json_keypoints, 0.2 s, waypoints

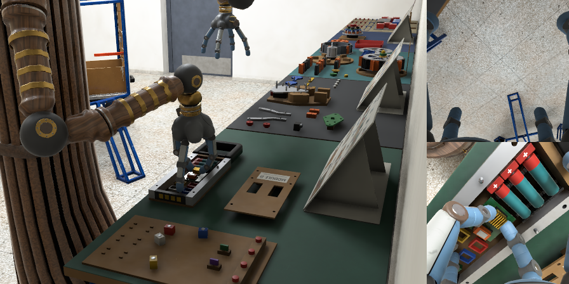R 476 -63 32, 2 11 -99, 100 -4 2, 15, tips 0 -17 178, 116 0 176, 0 18 179, -117 0 177. L 249 868 216, 0 0 -100, 0 -100 0, 195, tips 0 110 179, 110 0 179, 0 -110 179, -110 0 179. Base. Camera 1000 -1324 619, -33 88 -35, 94 35 -1
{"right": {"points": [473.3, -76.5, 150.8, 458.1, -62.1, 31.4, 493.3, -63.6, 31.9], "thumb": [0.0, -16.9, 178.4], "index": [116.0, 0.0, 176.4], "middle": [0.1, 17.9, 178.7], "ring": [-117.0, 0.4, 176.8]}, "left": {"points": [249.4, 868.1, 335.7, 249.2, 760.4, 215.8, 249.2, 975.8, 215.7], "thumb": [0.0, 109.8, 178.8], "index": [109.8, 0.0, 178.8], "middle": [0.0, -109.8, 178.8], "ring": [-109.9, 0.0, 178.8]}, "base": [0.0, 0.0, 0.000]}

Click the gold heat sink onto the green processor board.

{"right": {"points": [473.7, -77.4, 157.1, 466.0, -62.1, 37.9, 486.4, -63.0, 38.2], "thumb": [0.0, -10.9, 174.8], "index": [115.4, 0.0, 176.7], "middle": [0.3, 8.8, 174.0], "ring": [-115.9, 0.0, 177.4]}, "left": {"points": [249.2, 868.0, 335.9, 249.1, 760.3, 215.9, 249.0, 975.7, 216.0]}, "base": [0.2, 0.0, 0.000]}
